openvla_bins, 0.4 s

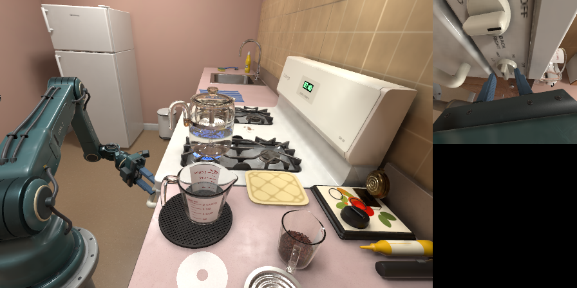R -216 142 704, 79 52 -33, 34 -82 -46, 39. Camera 1308, 5 -88 -47

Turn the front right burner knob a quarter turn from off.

109 124 127 117 128 161 93
